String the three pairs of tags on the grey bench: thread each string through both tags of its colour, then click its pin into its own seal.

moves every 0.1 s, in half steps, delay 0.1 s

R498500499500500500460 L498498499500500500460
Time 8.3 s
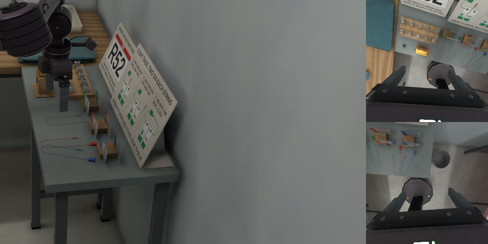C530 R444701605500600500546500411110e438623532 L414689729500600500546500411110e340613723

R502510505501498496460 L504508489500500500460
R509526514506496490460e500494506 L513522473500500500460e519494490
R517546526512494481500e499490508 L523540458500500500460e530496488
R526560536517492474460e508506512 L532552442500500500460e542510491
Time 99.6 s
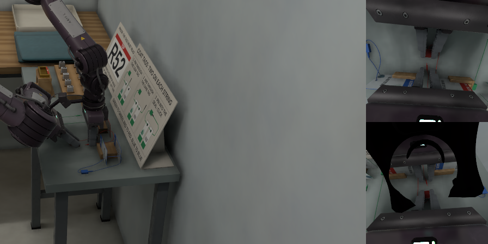C530 R453764652568570521530499404013e436694561 L464764656500600500470500595015e413653692

hold
hold
L500500500500494500500
L502500501500488500500
L501498498500488500500
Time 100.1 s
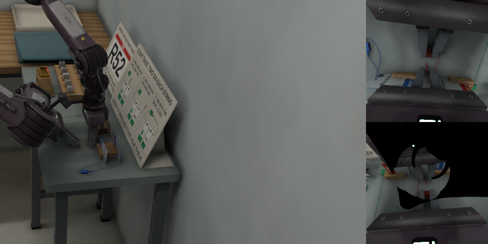C530 R453764652568570521530499404013e436694561 L464765656500600500466500594015e413654692

L501498498500488500497
L500502500
L497504501
L497504501
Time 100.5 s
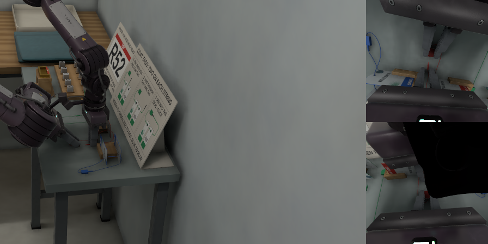C530 R453764652568570521530499404013e436694561 L464765656500600500461500592012e413655692

L498504499
hold
L496500499500500500497
hold
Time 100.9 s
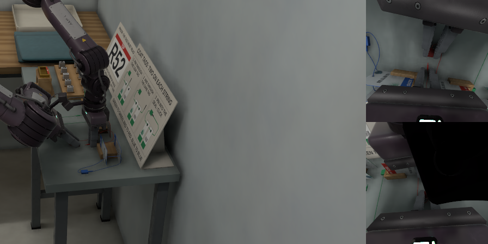C530 R453764652568570521530499404013e436694561 L464765656500600500461500592009e413655692

L498500499500500500497
hold
hold
L498502499500502500500
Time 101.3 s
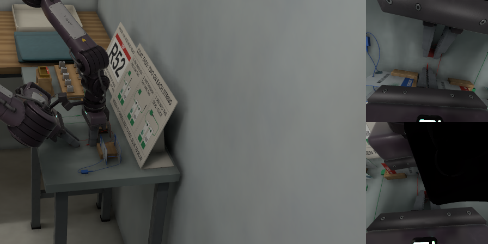C530 R453764652568570521530499404013e436694561 L464765656500600500461500592003e413655692

L494500498500510500500
L489498496500518500500
L485498494500514500500
L486498497
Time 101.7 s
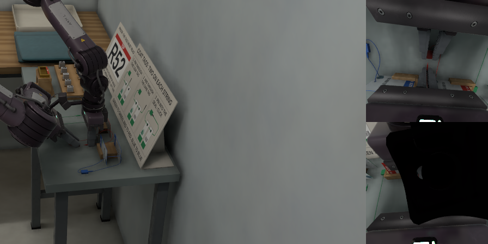C530 R453764652568570521530499404013e436694561 L463765655500600500470500595004e413654692

L490498498
Le500492494
L498498499
hold
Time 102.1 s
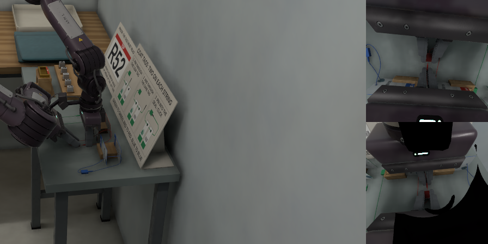C530 R453764652568570521530499404013e436693561 L462765655500600500470500595003e413653692

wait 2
L496498499
L492498499
L492498499
L492498499
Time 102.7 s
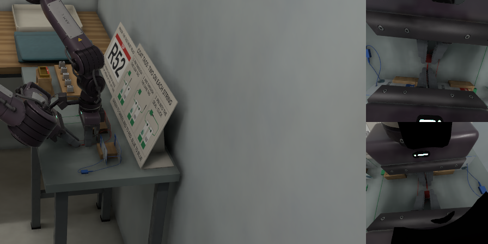C530 R453764652568570521530499404013e436693561 L461765654500600500470500595003e413653693

L492498499
L491498496
L487500495
L487500495
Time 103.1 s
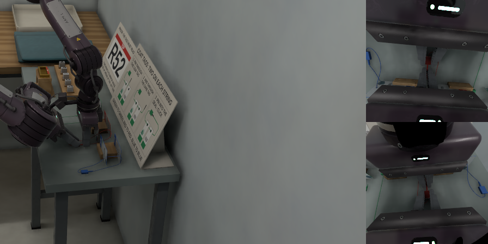C530 R453764652568570521530499404013e436693561 L459765654500600500470500595003e412653694

L485500494
L483500493
L485500494
L489500496499502502495
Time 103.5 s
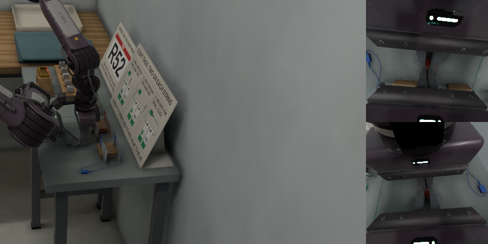C530 R453764652567571520530499404013e436694561 L458765654501600501470500595004e412652695

L497500497
L503500499
L508500501
L508500501
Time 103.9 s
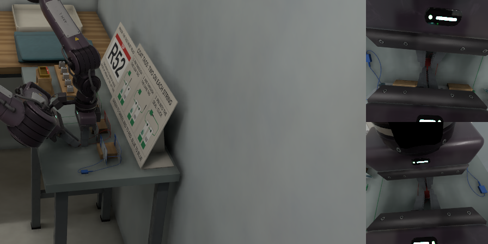C530 R453764652568571520529499404013e436693561 L459765654500600500471500596003e412653694

L506500502
hold
hold
hold
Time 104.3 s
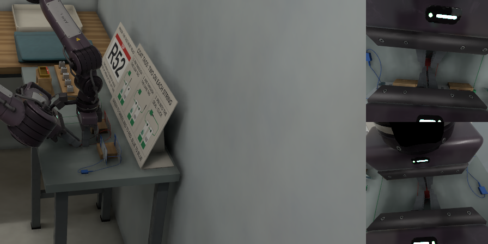C530 R454764652568571520529499404013e436693561 L459765654500600500471500596003e412653693

L498500499
R496500500500498500515 L492500499501498498514
R496500500500498500508 L492500499500498500508
hold
